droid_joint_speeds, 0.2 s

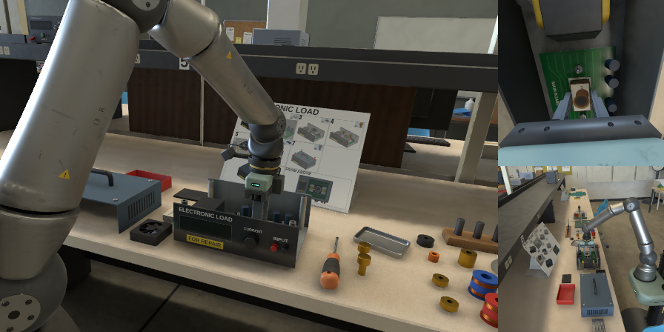R joints 36 18 12 110 -5 52 -111, 456 -199 48, 0 0 -100, 100 -1 0, 35. Torso joints 442. Base. Camera -194 -362 388, 91 28 -30, 31 -95 6

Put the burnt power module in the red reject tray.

[0.03, -0.22, 0.02, -0.26, 0.07, 0.48, -0.06, 0.77, 0.000, 0.000, 0.000, 0.00]
